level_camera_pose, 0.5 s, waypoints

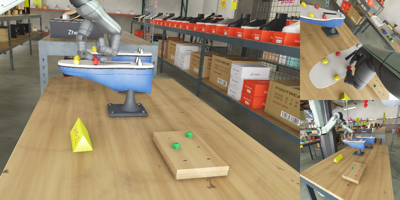R -144 132 778, -12 99 -8, 82 14 55, 8, tips 22 37 129, 24 76 131, 8 52 88, -14 49 79. Base. Camera 297, 2 29 96, 100 -6 0
R464533445488599492582514555008t500500500i500500500m500500500r500500500 B500500500

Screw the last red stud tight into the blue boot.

R464533445493599487548515587007m500500502
